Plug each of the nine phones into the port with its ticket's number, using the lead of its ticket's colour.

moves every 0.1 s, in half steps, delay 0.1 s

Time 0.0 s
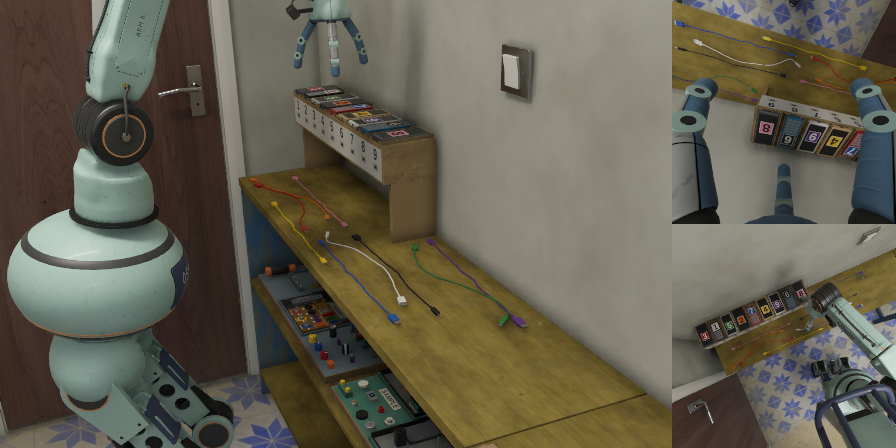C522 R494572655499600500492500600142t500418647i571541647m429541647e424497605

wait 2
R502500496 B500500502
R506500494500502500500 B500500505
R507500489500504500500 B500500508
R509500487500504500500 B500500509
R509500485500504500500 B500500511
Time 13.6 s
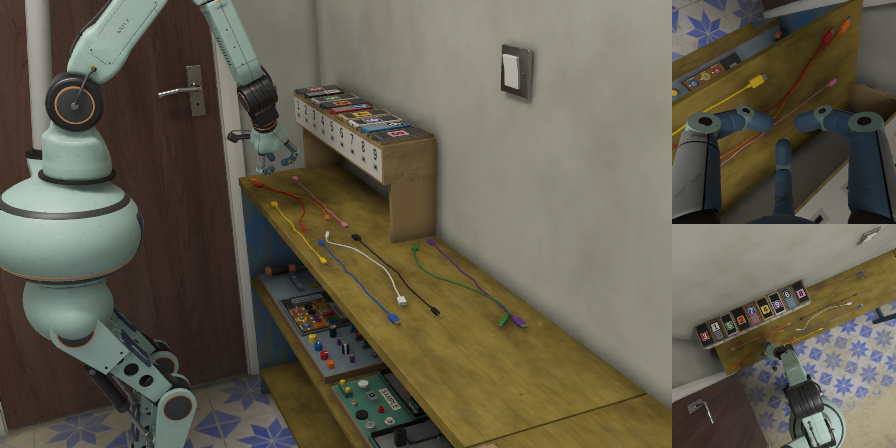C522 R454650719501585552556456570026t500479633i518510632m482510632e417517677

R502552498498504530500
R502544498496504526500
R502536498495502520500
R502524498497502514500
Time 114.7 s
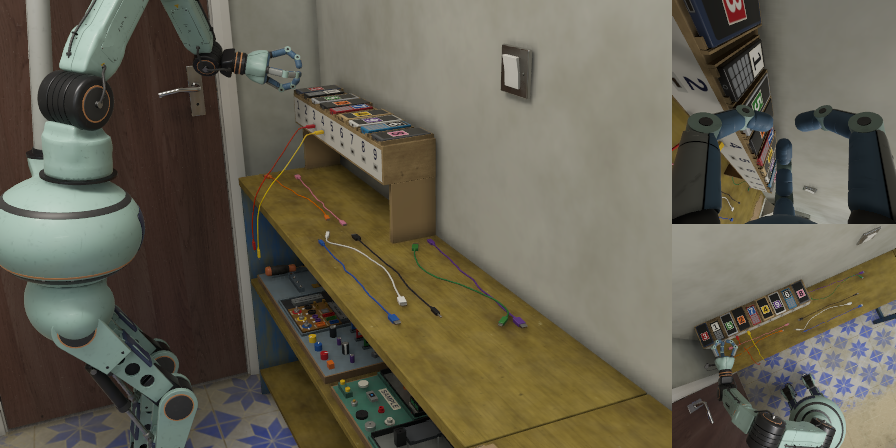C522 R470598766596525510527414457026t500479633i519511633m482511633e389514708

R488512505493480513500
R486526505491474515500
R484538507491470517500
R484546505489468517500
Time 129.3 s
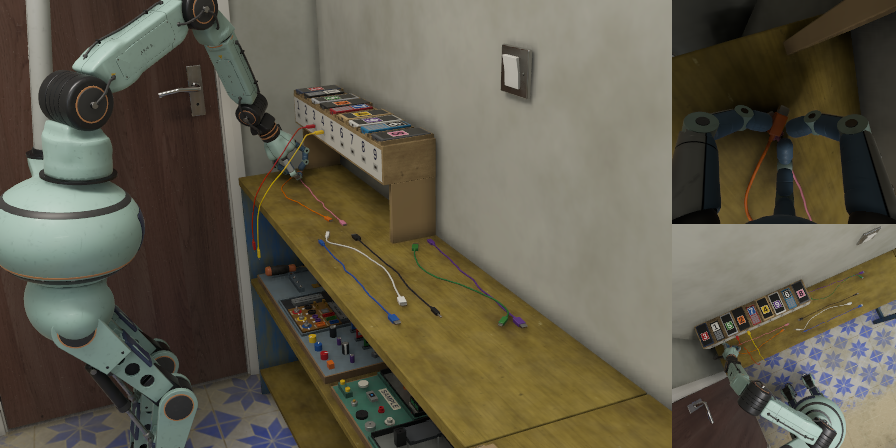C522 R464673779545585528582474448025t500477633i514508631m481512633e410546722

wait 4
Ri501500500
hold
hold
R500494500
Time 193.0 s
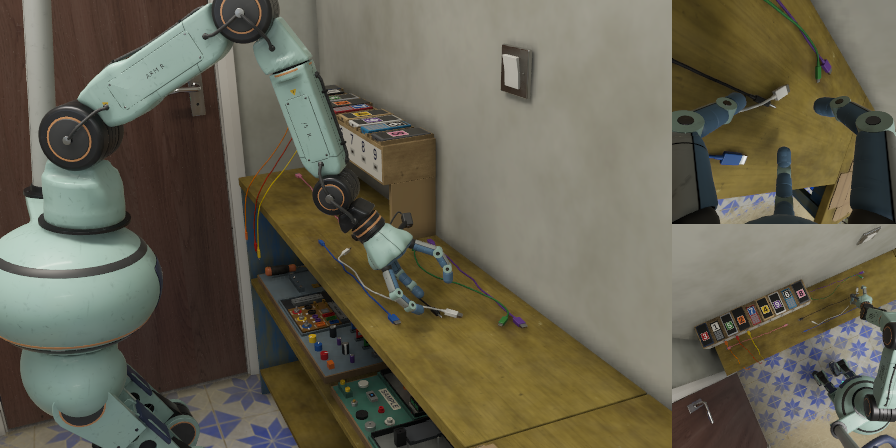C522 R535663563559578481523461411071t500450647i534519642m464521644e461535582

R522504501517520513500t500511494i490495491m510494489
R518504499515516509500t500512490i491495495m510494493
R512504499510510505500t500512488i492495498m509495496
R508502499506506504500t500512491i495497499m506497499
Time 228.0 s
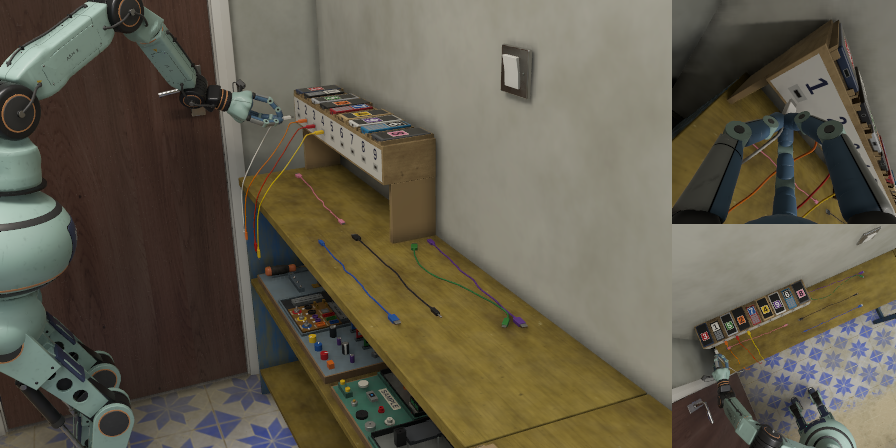C522 R451633785587541527544459420000t500493647i506503645m493506647e367544713

hold
hold
hold
hold
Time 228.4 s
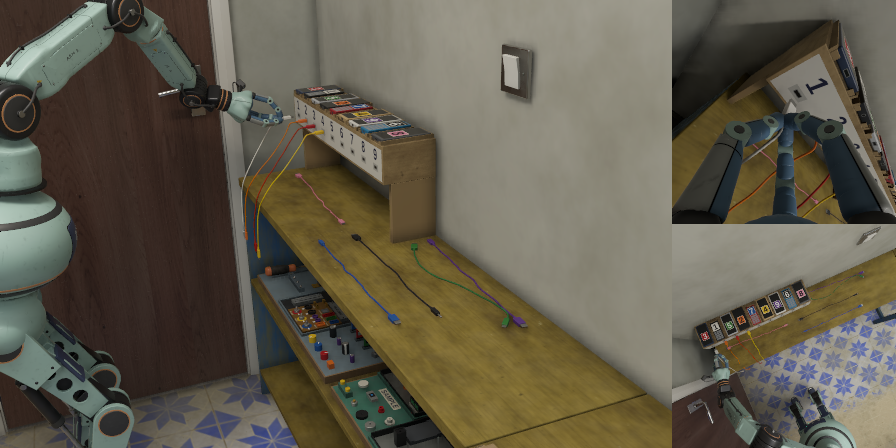C522 R451632785587541527544459420000t500493647i506503645m493506647e367544713

R502498500
R502498502
R504498504498502502500
R508498503
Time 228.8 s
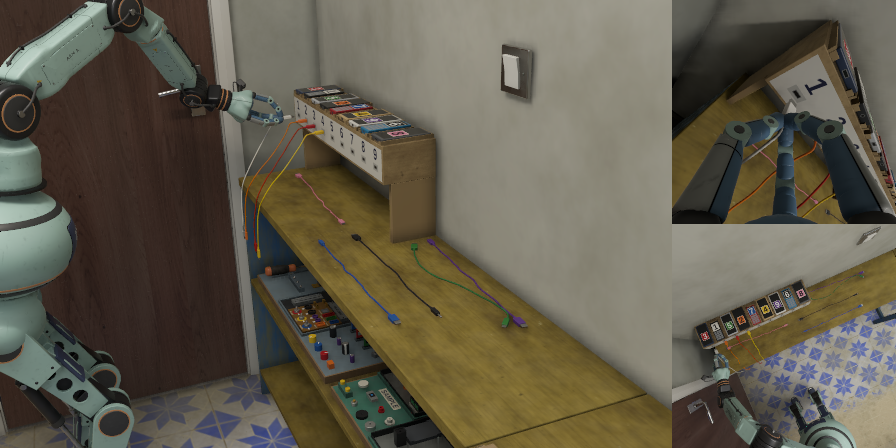C522 R451632785587542527544459420000t500493647i506503645m493506647e367544714

R510496505
R510496505498502502500
R508496505
R508498503500502502500
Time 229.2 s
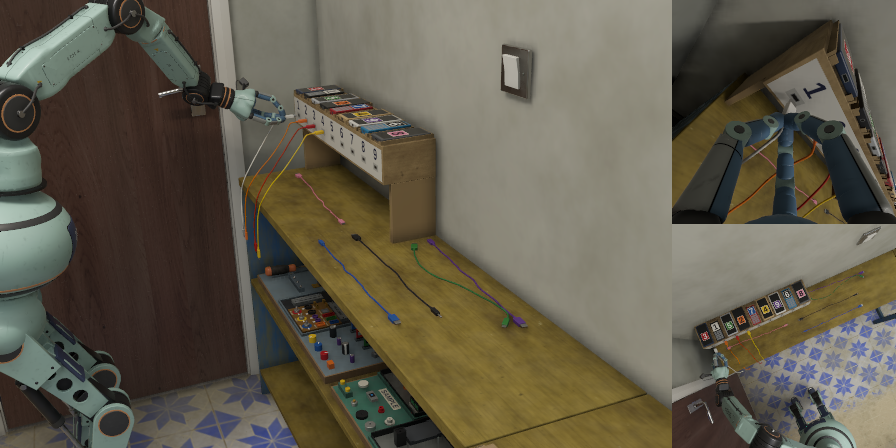C522 R453631786587543525544459420000t500493647i506503645m493506647e368545714

R508500501500500502500
R506500502
R504502500
R506504500
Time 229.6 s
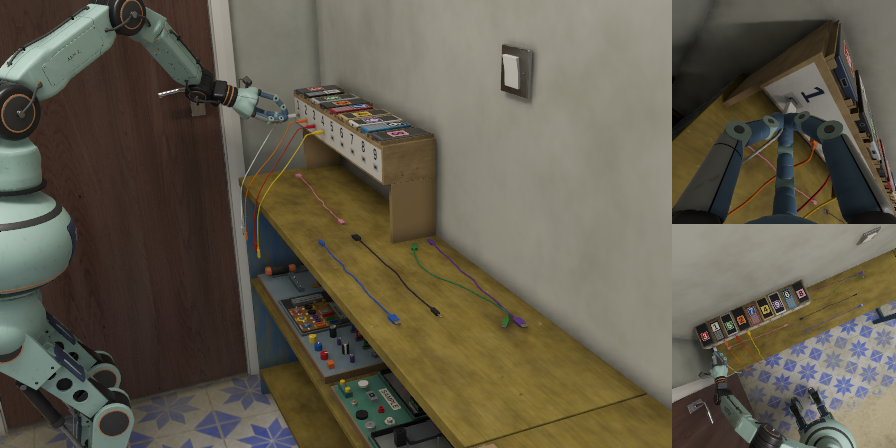C522 R455631786586544525544459420000t500493647i506503645m493506647e368546714

R506502500
R508502501
R508500501
R510500503
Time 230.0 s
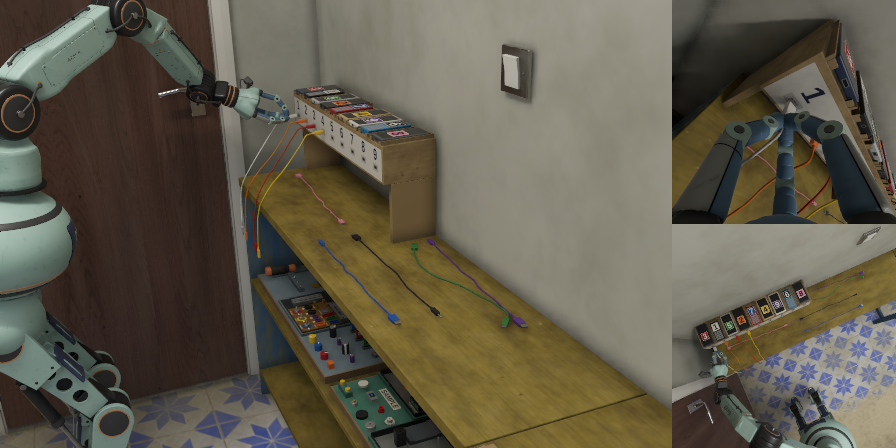C522 R455632786586544525544459420000t500493647i506503645m492506647e369546714

R512500503
R514502503
R516500503
R516500505
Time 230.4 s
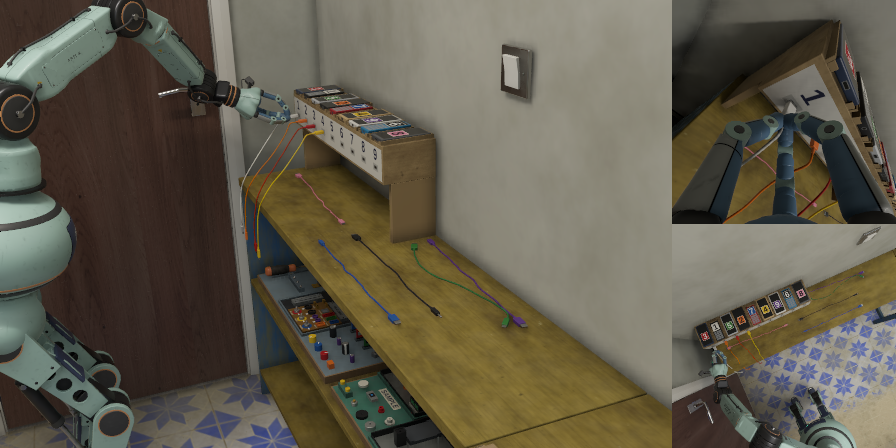C522 R457632787586544525544459420000t500493647i505503645m492506647e369547714

R514502505
R514502503t500508496i495497497m510493494
R514502503t500509496i494497497m511492494
Rt500510495i493496497m512492493
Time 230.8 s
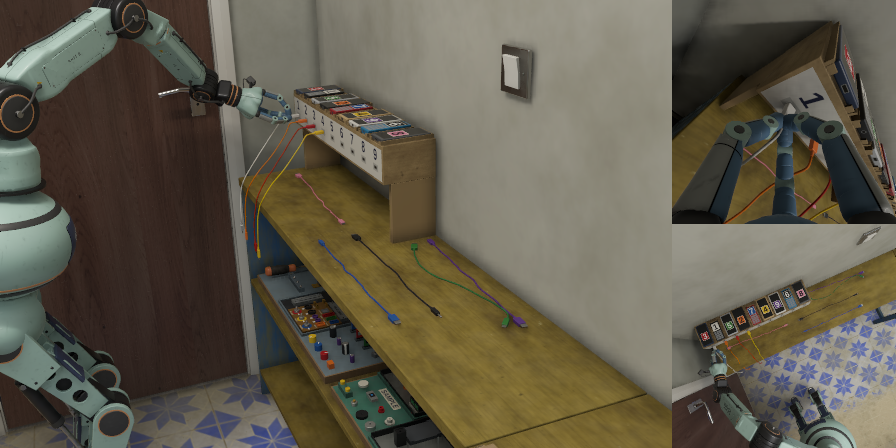C522 R457632787586544525544459420000t500493647i504502644m492506647e370548714

Rt500510494i492496496m514491492
Rt500511494i491495495m515490491
Rt500512493i490495494m516490490
hold
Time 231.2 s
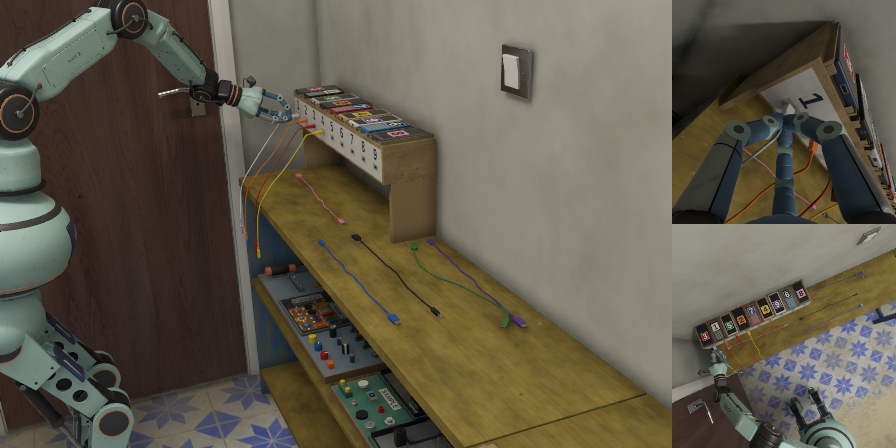C522 R457632787586544525544459420000t500493647i504502644m491506647e370548714

R512504501i490494494
R506504500t500505496i497498498m509494494
R502504498t500493499i507504501m498500498
Rt500488500i513508503m492504500
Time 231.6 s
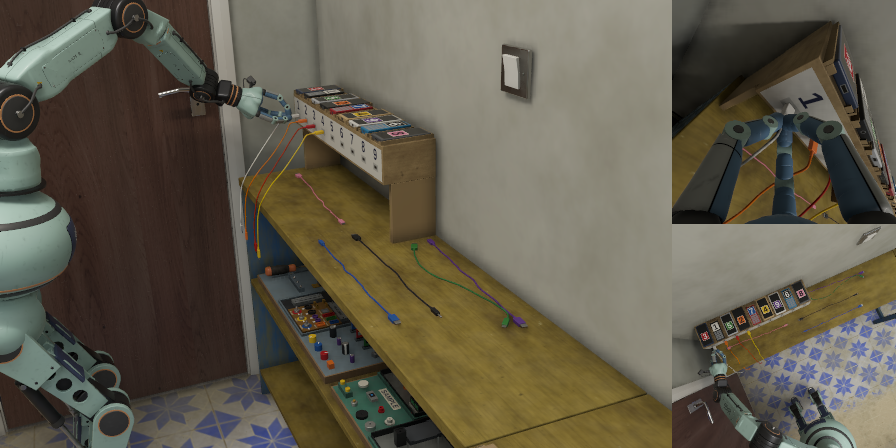C522 R457632787586544525544459420000t500492646i505502644m491505647e370547714

R500502500t500487500i514509503m490505500
R498498500t500492501i514510505
R496494498t500498500i508506502m497502500
R487484493i501501500
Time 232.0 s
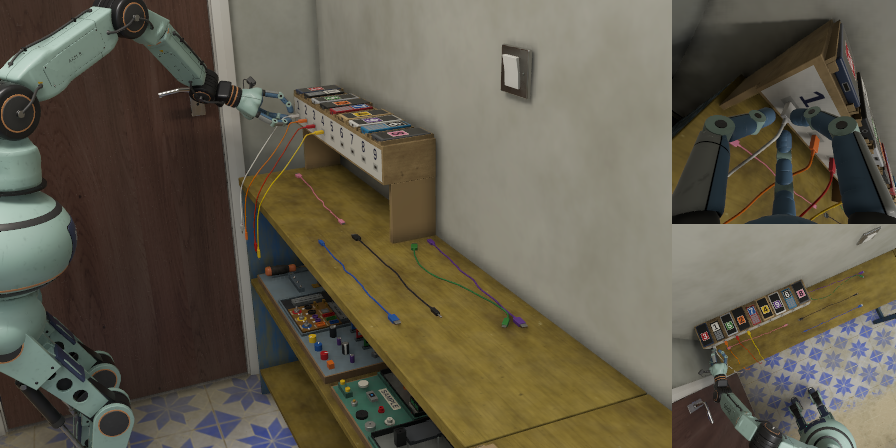C522 R457632787586544525544459420025t500479646i518511647m483510646e369547714

R479472487
R467462482
R457452481i499499500
R447440479
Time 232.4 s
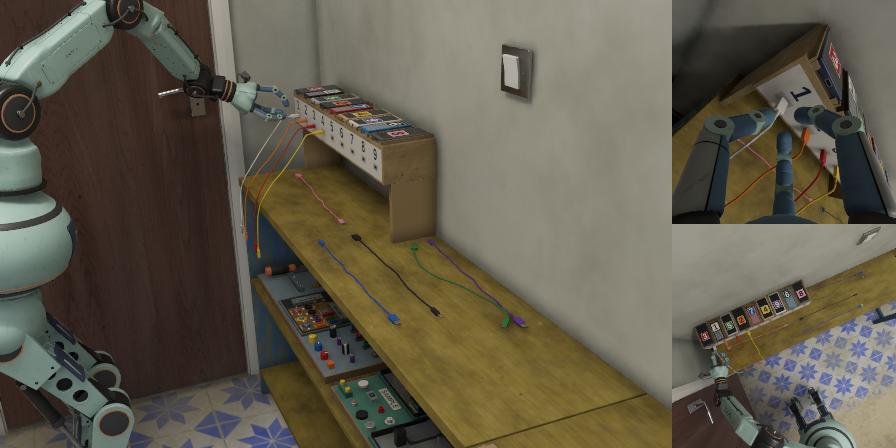C522 R451625784586544525544459420025t500480646i518511646m482510646e365537710

R444432478
R451430479
R463442486
R482470493
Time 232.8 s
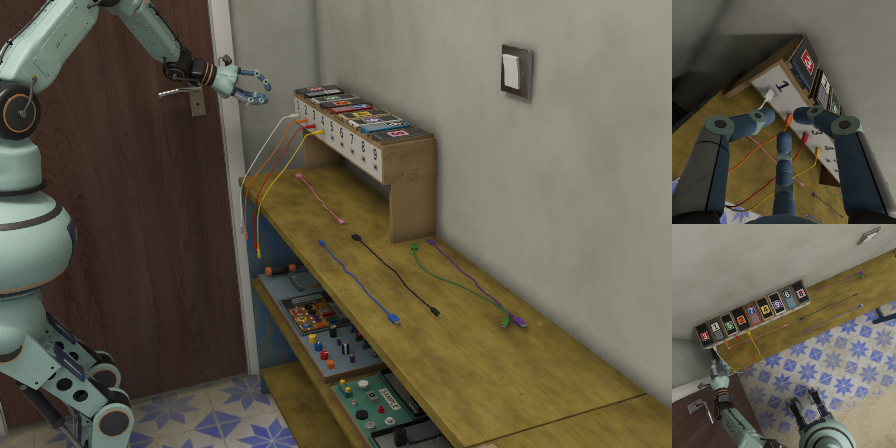C522 R441611780586544525544459420025t500480646i517510646m483510646e358524704

R496492498
hold
hold
Rt500499501i501500501m499500501
